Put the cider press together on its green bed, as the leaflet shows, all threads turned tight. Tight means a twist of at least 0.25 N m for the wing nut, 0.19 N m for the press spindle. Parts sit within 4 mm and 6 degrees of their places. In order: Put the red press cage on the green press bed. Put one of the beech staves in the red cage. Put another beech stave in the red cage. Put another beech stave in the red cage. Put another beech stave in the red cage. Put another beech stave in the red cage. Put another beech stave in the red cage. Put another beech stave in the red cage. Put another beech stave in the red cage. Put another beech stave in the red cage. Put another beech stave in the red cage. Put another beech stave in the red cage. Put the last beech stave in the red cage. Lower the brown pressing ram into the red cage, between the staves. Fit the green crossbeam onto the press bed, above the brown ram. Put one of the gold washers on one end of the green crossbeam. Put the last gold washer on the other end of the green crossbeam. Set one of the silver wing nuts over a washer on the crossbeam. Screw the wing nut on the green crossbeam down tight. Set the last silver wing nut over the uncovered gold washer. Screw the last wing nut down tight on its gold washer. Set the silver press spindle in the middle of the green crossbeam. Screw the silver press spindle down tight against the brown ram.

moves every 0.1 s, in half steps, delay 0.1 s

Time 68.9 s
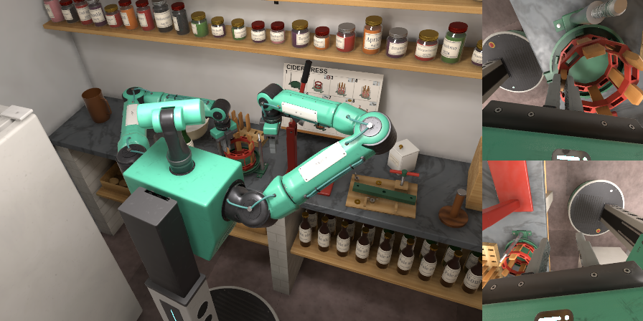C542 R506745539500600500479500402041e574686476 L453798602498600503580500560008e363736620

hold
L498500499500500500513
hold
hold
hold
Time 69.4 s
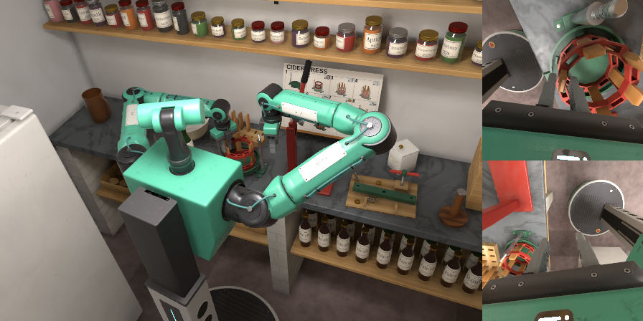C542 R505745539500600500479500402041e574686476 L453798602498600503580500560021e363736620

L500486497500502500500
L501464498500504500500
L506448512500516500500
L511444531500536500500
L520454553498550499510e512480501
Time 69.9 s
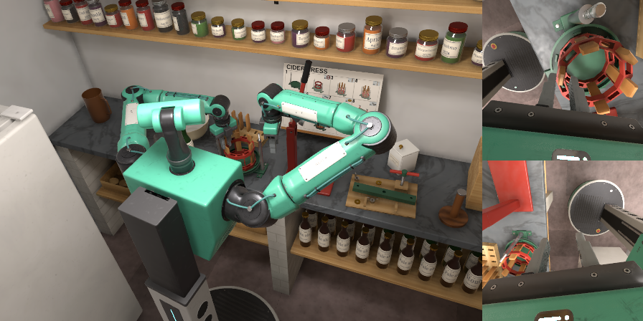C542 R505745539500600500479500402041e574686476 L454792603498600503583500556021e363733620

L526470575500554497500e519484502
L529486593501552498500
L532498606501550498500
L535504612501548498500
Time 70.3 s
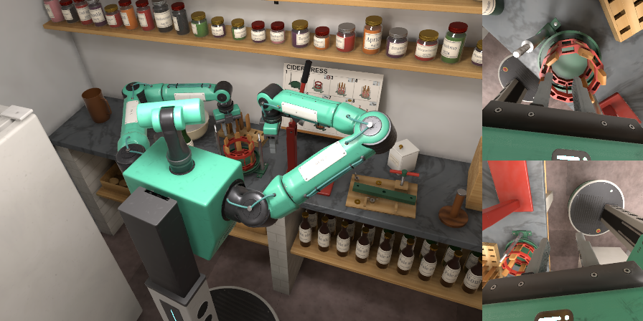C542 R506745539500600500479500402041e574686476 L459786618499600502598500522031e366730620

L538512615501546498500e551508506
L538518615500546500500e559510505
L536524614501546498500e569514505
L534530607503546500500
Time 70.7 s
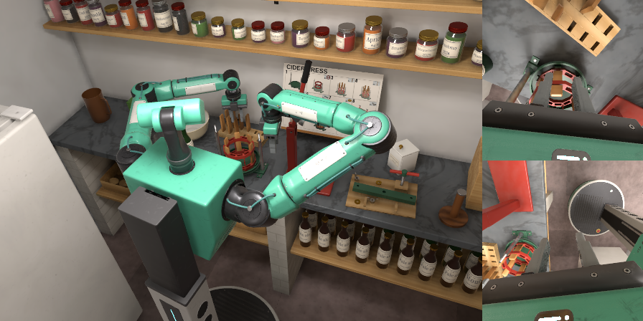C542 R505745539500600500479500402041e574686476 L468788642500600501599501488031e376732622

L533534598504544501500
L528532579503540500500
L522526557503532500500
L510518533503520500500
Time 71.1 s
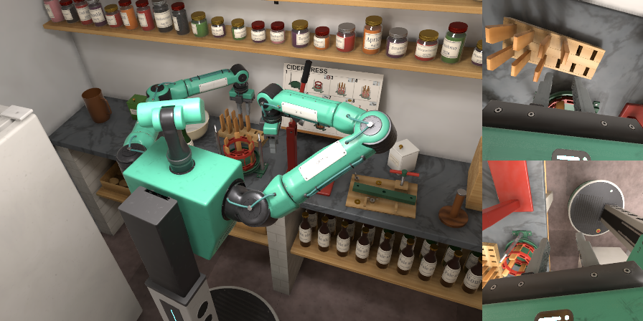C542 R506745539500600500479500402041e574686476 L475794662499600501591501458031e390736621

L503508512
hold
hold
hold
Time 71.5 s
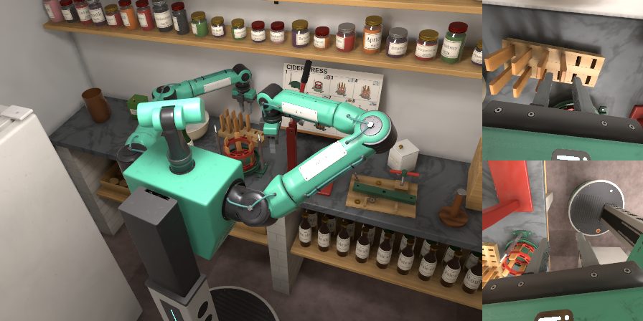C542 R505745539500600500479500402041e574686476 L477797667500600501586501450031e394738621

L501514498
L501528498
L500534497
L498526496
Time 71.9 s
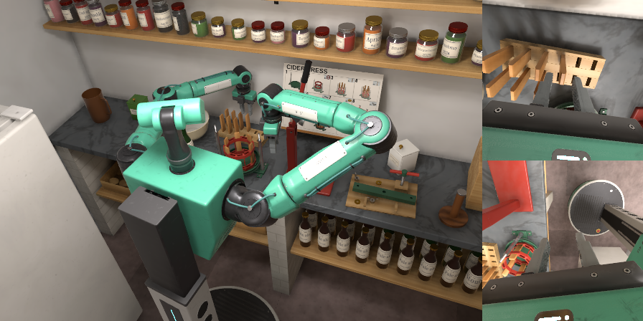C542 R506745539500600500479500402041e574686476 L477800667500600502586501450031e395739621

L498514496502500501500
hold
hold
L498498499500500500469
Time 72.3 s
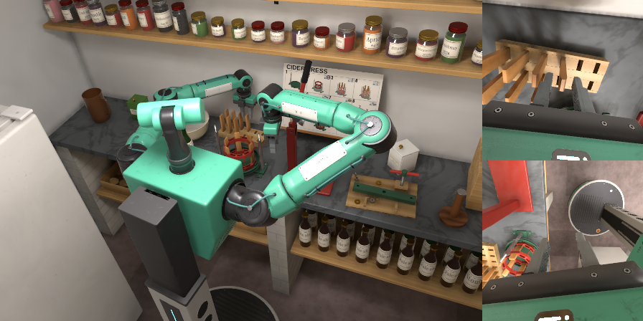C542 R506745539500600500479500402041e574686476 L477804667499600502586502450031e395741621

hold
hold
hold
hold
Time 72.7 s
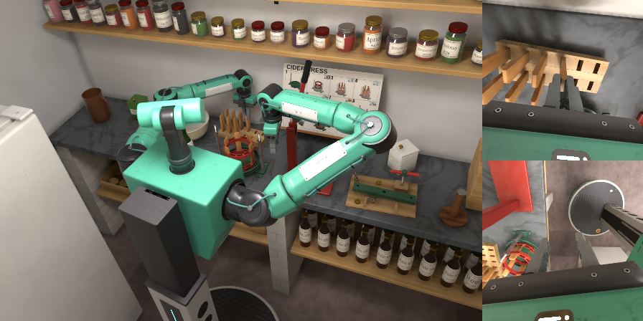C542 R506745539500600500479500402041e574686476 L477804667499600502586502450008e395741621

hold
L500472497e506482499
L498448496
L498432486501504498500
L496432466503508500500
L495434438507516498500
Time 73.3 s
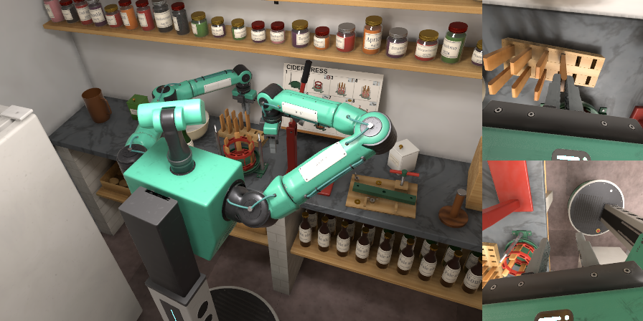C542 R506745539500600500479500402041e574687476 L477795666499600502586502449008e394737621

L493436411510522497500e450466502
L493434394507526498500e454464500
L494426390506528499500e468464498
L493422391503528502500e475464496
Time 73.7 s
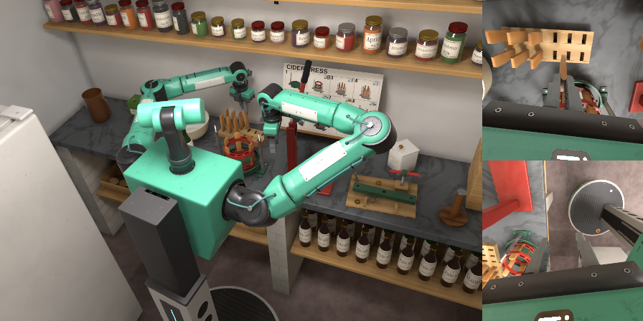C542 R505745539500600500479500402041e574686476 L476782650502600509578504437008e383729622

L493422391500530503500e484462495
L493418391498532503500e496462495
L491420390494534505500e502462494
L488430387492540507500e509468494
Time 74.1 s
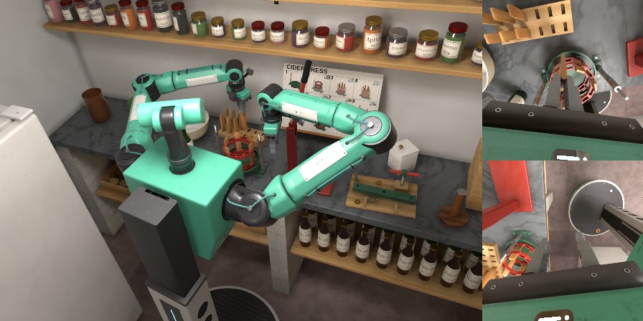C542 R506745539500600500479500402041e574686476 L474766628503599510563506422008e379721621

L487444389490546507500e511476496
L485478401491548506500e508494499
L485516415492546504500e506512502
L486552433495540504500
